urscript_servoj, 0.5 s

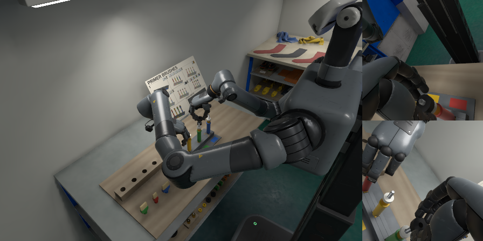R joints 21 13 -36 124 10 -96 26, 496 -14 202, 1 0 -100, 91 41 0, 19, tips 17 27 123, 25 62 125, 6 63 125, -13 42 57. L joints 54 47 -47 89 107 -100 -92, 514 143 155, 0 0 -100, 79 61 0, 34, tips 17 -21 124, 26 -72 125, 6 -72 125, -13 -40 66. Torso joints 750. Camera 37 711 875, 48 -61 -63, -81 -58 -6
servoj([0.3693, 0.2276, -0.6313, 2.1639, 0.1751, -1.6788, 0.4469]) # right
rq_move(204) # right
set_thumb([0.017, 0.027, 0.123]) # right
set_index([0.025, 0.062, 0.125]) # right
set_middle([0.006, 0.063, 0.125]) # right
set_ring([-0.013, 0.042, 0.057]) # right
servoj([0.9338, 0.8190, -0.8235, 1.5594, 1.8668, -1.7537, -1.6040]) # left
rq_move(164) # left
set_thumb([0.017, -0.021, 0.124]) # left
set_index([0.026, -0.072, 0.125]) # left
set_middle([0.006, -0.072, 0.125]) # left
set_ring([-0.013, -0.040, 0.066]) # left
set_torso([0.750])

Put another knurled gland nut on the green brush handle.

servoj([0.3472, 0.2352, -0.6458, 2.1319, 0.1623, -1.6250, 0.4446]) # right
rq_move(244) # right
set_thumb([0.018, 0.041, 0.120]) # right
set_index([0.024, 0.056, 0.123]) # right
set_middle([0.006, 0.057, 0.122]) # right
set_ring([-0.013, 0.041, 0.057]) # right
rq_move(165) # left
set_thumb([0.017, -0.022, 0.124]) # left
set_index([0.026, -0.071, 0.125]) # left
